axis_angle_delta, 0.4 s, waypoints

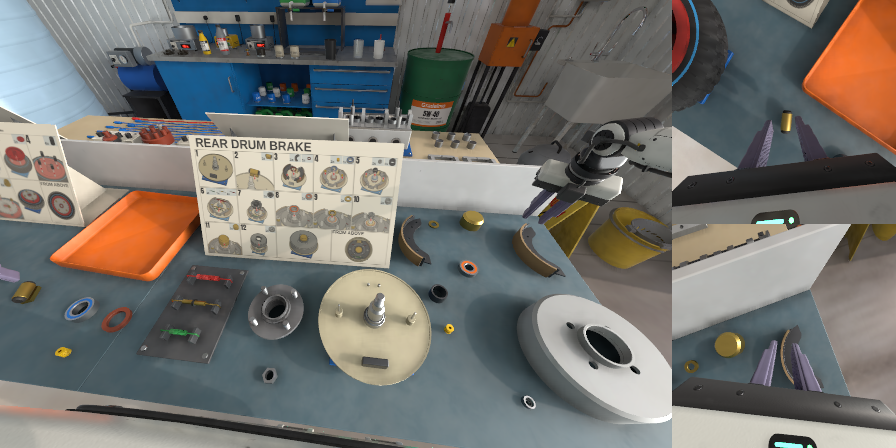R 641 -487 101, 23 -13 -96, -49 -87 0, 26. L 313 795 79, 22 18 -96, 64 -77 0, 42. Base. Head 6 47. Camera 150 9 534, 68 7 -73, 11 -99 0

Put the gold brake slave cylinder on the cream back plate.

right position: 0.1 0.0 -1.8; rotation: -0.51 -0.64 -0.58 0.9
left position: 0.0 0.0 -0.3; rotation: 0.75 -0.06 -0.66 0.1
base: 0.0 0.0 0.0
